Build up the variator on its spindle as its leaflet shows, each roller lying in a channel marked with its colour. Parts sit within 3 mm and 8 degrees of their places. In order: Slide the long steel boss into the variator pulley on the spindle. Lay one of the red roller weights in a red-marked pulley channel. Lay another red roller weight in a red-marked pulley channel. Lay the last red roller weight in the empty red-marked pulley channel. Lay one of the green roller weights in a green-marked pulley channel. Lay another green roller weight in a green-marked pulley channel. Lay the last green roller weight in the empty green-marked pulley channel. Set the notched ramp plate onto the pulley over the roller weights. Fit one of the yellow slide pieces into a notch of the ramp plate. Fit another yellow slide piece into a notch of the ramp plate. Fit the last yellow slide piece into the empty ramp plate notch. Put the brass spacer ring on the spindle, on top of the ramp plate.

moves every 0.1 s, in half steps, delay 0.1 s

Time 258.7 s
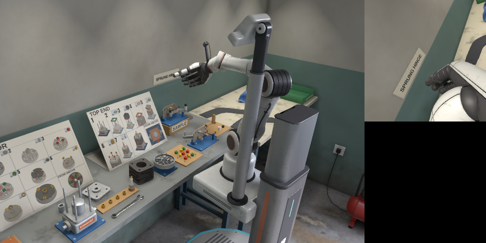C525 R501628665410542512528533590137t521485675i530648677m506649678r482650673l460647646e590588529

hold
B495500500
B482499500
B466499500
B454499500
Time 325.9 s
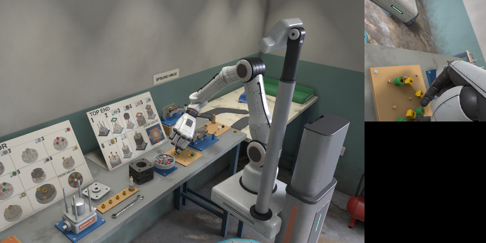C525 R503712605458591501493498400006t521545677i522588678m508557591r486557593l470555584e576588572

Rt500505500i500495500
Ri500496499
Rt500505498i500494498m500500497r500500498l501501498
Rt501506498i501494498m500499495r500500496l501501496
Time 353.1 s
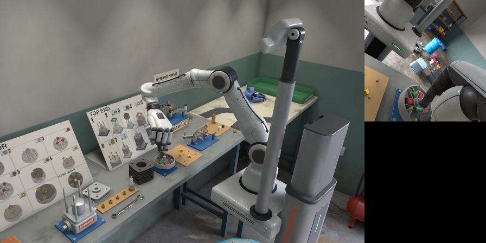C525 R483697579494598479557486419002t521550676i523584678m510564590r486560580l469559572e549600570

R506516501
hold
hold
hold
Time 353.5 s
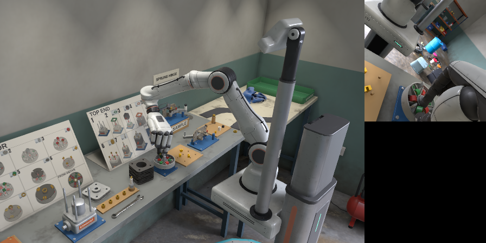C525 R483700579494597479557486419002t521550676i523584678m510564590r486560580l469559572e548601571

hold
R502498500
Rt501504499i500497499
Rt500501500i500499500
Rt500499500i500501500
Rt500498500i500501500
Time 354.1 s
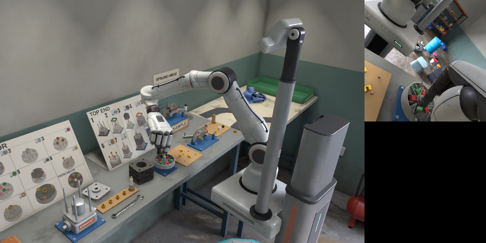C525 R483700579493597479557486419003t522550676i522585678m510564590r486560580l469559572e548601571

Rt500498500i500502500
Rt500498500i500502500
Rt500498500m500500503r500499502l500499502
Rt500498500r500499505l501498505
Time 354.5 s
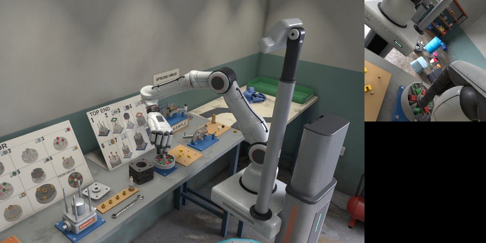C525 R483700579493597479557486419007t521547677i523587678m510564590r486560580l469559572e548601571

Ri499501500m500496506r500499505
Rm500497506
R500494498502500500500r500500503l500500502
R496486496504498500500l500500502
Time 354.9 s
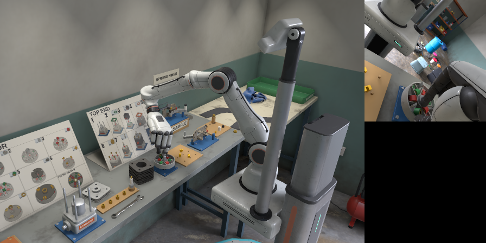C525 R483700579493597479557486419007t521546677i522587678m510560596r486559585l469557577e548601571

R490484495514494497500m499501502r500499502
R483488493527490492500m499501503r500500503l501499503
R477494490541488486500t500499500m500500503r500500503l501498504
R473498488549486486500m500500503r500500503
